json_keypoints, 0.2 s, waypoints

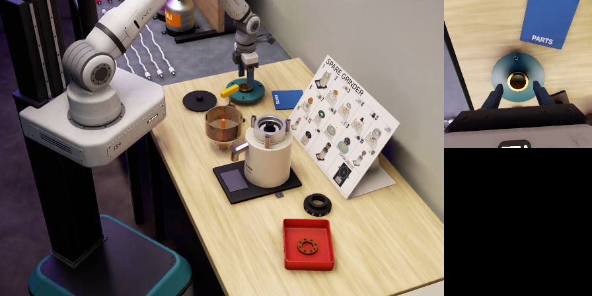R 200 580 72, 0 0 -100, 82 -57 0, 64. Base. Camera 1201 -1017 1343, -43 63 -64, 82 57 0
{"arm": {"points": [199.4, 579.5, 192.0, 165.1, 603.8, 72.0, 234.6, 555.9, 72.1]}, "base": [0.0, 0.0, 0.000]}

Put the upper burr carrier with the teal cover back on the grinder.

{"arm": {"points": [199.4, 579.5, 186.8, 165.1, 603.9, 66.8, 234.6, 556.0, 66.8]}}
